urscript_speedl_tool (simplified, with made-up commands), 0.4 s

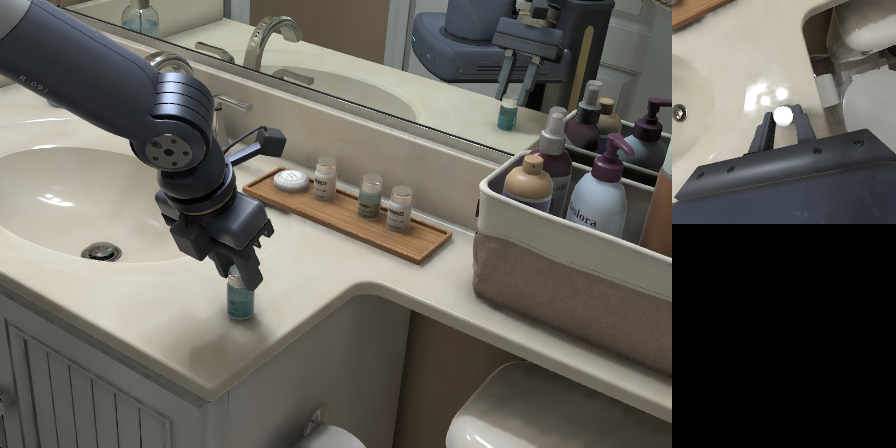R -68 522 791, 25 91 33, 80 0 -59, 28. Camera 578, 4 50 87, 100 -7 0

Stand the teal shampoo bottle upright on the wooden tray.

speedl(in_tool([0.016, 0.002, -0.024, 0.00, 0.00, 0.00]), a=5)
rq_move(255)
